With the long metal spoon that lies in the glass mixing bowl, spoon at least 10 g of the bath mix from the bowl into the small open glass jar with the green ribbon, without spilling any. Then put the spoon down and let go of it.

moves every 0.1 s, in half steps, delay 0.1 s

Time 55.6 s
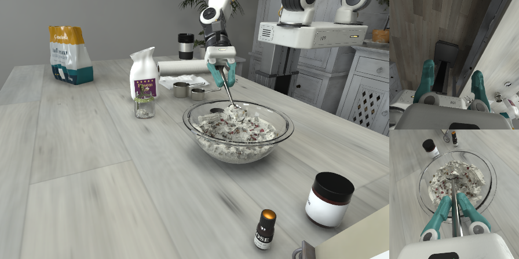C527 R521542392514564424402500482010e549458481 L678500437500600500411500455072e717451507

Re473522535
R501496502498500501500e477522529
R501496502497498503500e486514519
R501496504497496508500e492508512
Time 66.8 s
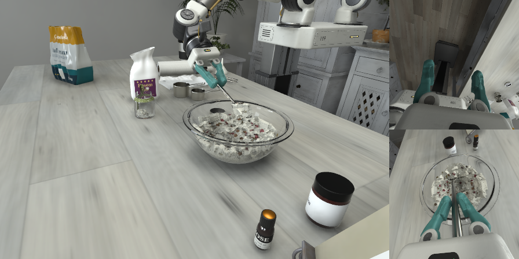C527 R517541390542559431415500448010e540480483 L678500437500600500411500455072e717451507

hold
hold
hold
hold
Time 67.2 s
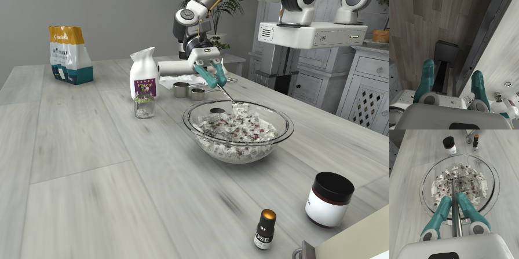C527 R517541390542559431415500448010e540480483 L678500437500600500411500455072e717451507

hold
hold
hold
hold
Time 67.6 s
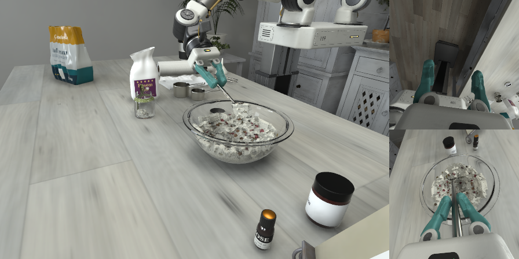C527 R517541390542559431415500448010e540480483 L678500437500600500411500455072e717451507

hold
hold
hold
hold
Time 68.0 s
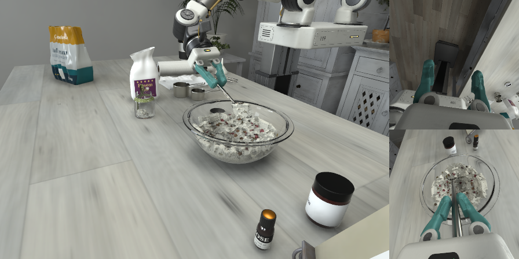C527 R517541390542559431415500448010e540480483 L678500437500600500411500455072e717451507

hold
hold
hold
hold
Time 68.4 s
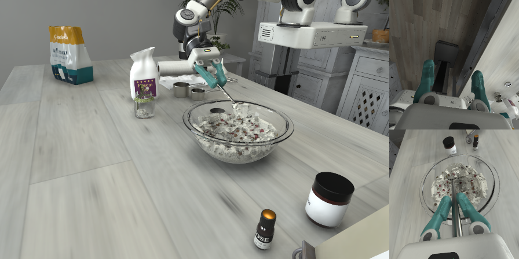C527 R517541390542559431415500448010e540480483 L678500437500600500411500455072e717451507

hold
hold
hold
hold
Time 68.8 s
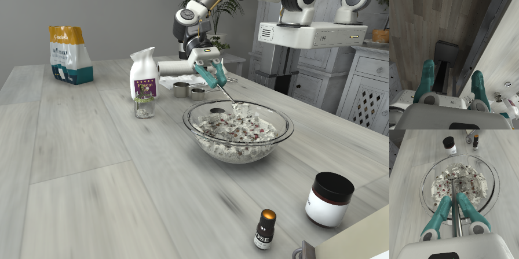C527 R517541390542559431415500448010e540480483 L678500437500600500411500455072e717451507

hold
hold
hold
hold
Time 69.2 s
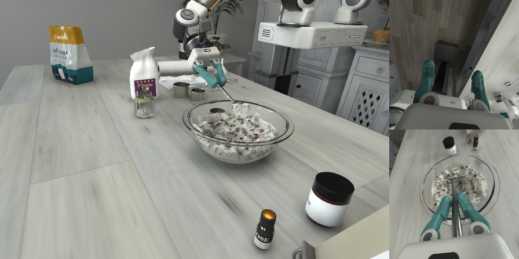C527 R517541390542559431415500448010e540480483 L678500437500600500411500455072e717451507

hold
hold
R503498503501502497500
R504498505501506493500
R505498507504510488500
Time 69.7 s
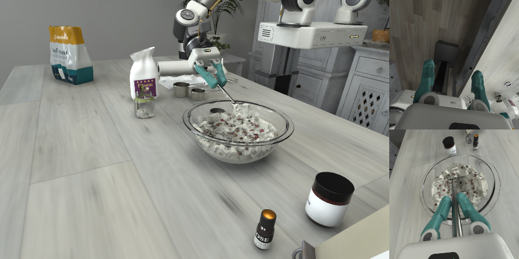C527 R517541390542559431414502449010e540480483 L678500437500600500411500455072e717451507

R504498509508514482500
R506500509510518477500
R506500509510522472500
R506498510510524470500
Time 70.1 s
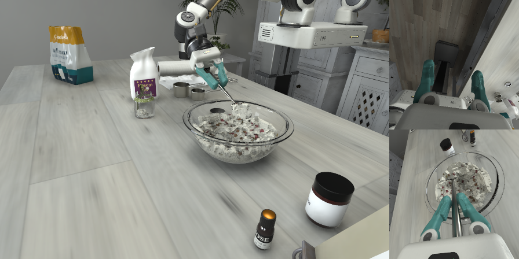C527 R518542391543557430410517460010e540480484 L678500437500600500411500455072e717451507

R508498510510524470500
R508496510512522471500
R508496510512522471500
R507496508510522472500
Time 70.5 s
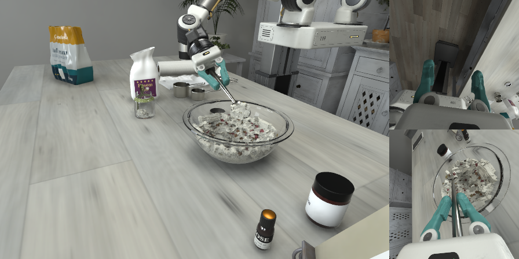C527 R519542392542554427411539477010e539478486 L678500437500600500411500455072e717451507

R509496507510522472500
R509494507510522472500
R507494506510522472500
R506494504508518477500
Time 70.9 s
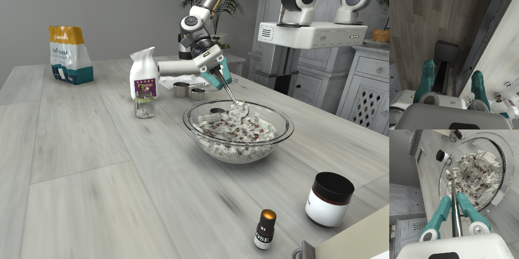C527 R520542393540551424419558496010e539476488 L678500437500600500411500455072e717451507

R506494504506514483500
R504496505503508490500
R504496505501504497500
R501496504499498507500
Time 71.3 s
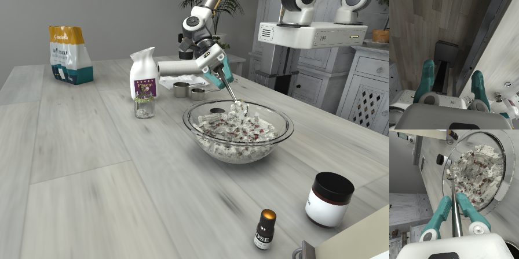C527 R521541393539550423425566505010e539474489 L678500437500600500411500455072e717451507

R501496502496494517500
R501496502493492526500
R503494503494490533500
R503494503493488535500
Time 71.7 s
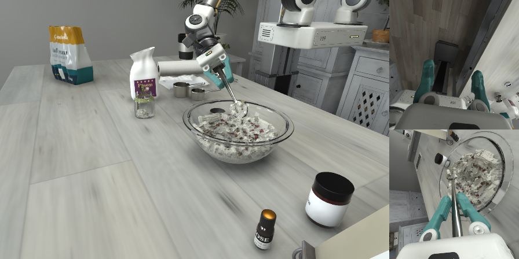C527 R521541393535553423417555500010e539473490 L678500437500600500411500455072e717451507

R503496503493488535500
R503496503491488536500
R503496503491488536500
R501496504491488536500
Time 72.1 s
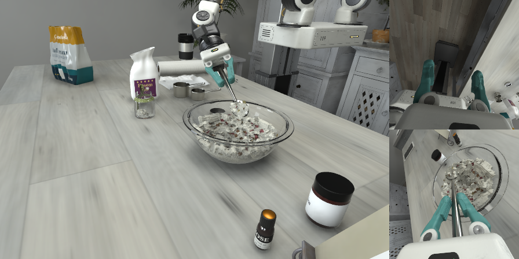C527 R522541393527557423406532490010e539470492 L678500437500600500411500455072e717451507

R501496504491488536500
R504496505493488535500
R504496505493488535500
R503496503491488536500
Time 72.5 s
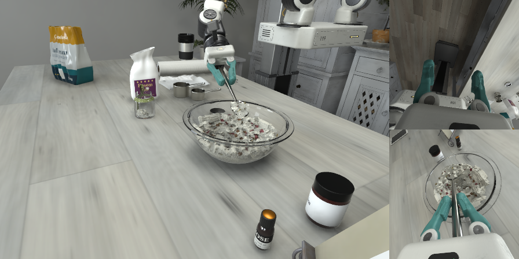C527 R522541393519559421402505480010e538468495 L678500437500600500411500455072e717451507

R503498503491488536500
R503498503493488535500
R503498503493488535500
R503498503491488536500
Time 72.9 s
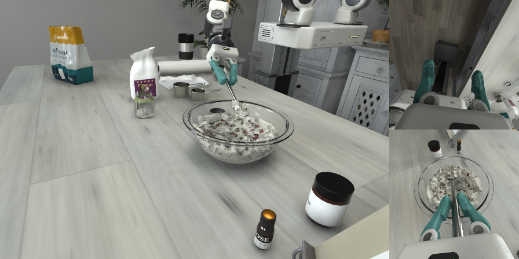C527 R522541393511558419406479472010e537469499 L678500437500600500411500455072e717451507

R503496503491488536500
R501496504491488536500
R502498506491488536500
R501498504492490533500
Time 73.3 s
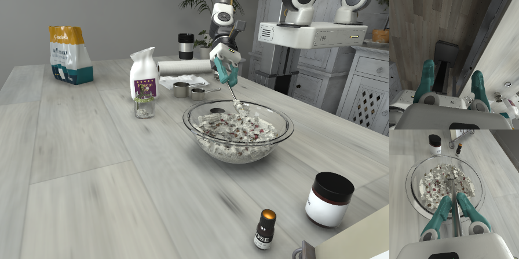C527 R523541393503555416418453466010e536472503 L678500437500600500411500455072e717451507

R501498504494492528500
R503498503495494519500
R503498503496496512500
R501496504498500501500
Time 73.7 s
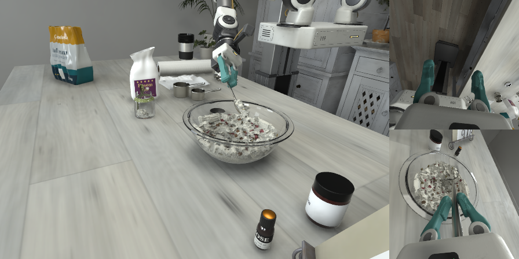C527 R523541394499551414430438464010e535476506 L678500437500600500411500455072e716451506

R499496503501502491500
R499496503503506481500
R501496502507508474500
R501496502507510469500
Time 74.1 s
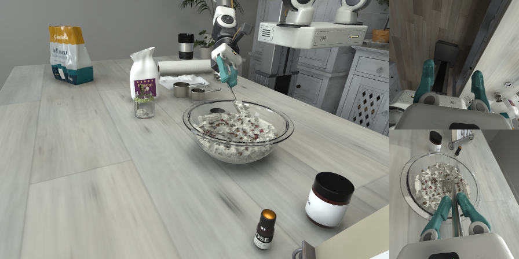C527 R523541393501553415425444465010e535475505 L678500437500600500411500455072e717451507

R501496502507512465500
R499496503507512465500
R499496503509512464500
R497496503509512464500
